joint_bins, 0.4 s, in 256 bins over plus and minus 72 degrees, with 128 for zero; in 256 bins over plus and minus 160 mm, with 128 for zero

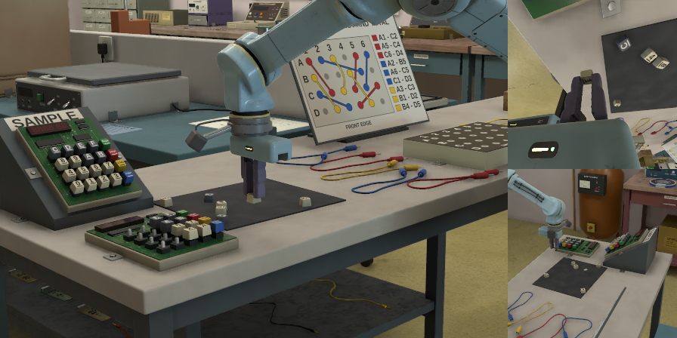R joints 13 57 -56 91 33 73 79, 459 -405 929, 1 0 -100, -7 -100 0, 14. Torso joints 542. Camera 1334 548 1259, -66 -71 -23, -73 68 -2

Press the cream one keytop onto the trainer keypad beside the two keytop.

127 140 130 90 118 148 148 0 128
